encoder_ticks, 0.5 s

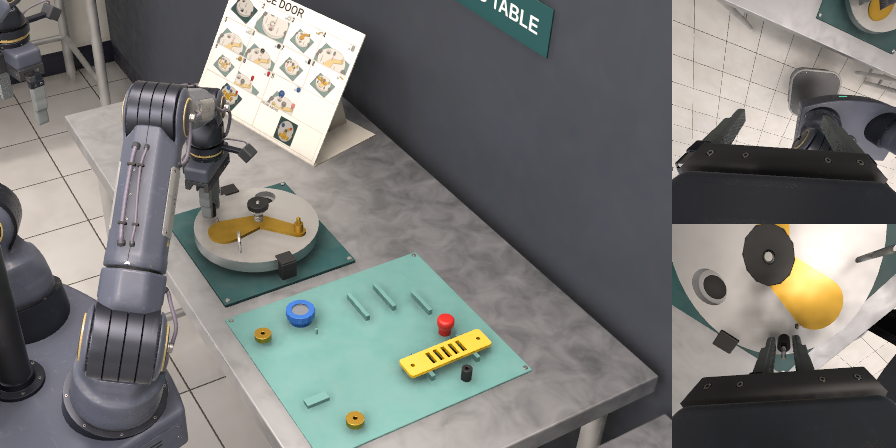R joints -48 61 -15 70 -2 62 101, 467 132 59, 0 0 -100, -87 -50 0, 24. L joints -30 -28 -13 107 -26 105 13, 218 313 309, 0 0 -100, 0 -100 0, 110. Torso joints 511. Base. Camera -436 -1137 1172, 56 57 -60, 72 -70 1
1499,2740,1876,2850,2022,2758,3192,24,1708,1733,1899,3266,1752,3246,2194,110,511,0,0,2048

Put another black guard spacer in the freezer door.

1494,2725,1874,2841,2022,2784,3192,30,1708,1733,1899,3266,1752,3246,2194,110,511,0,0,2048
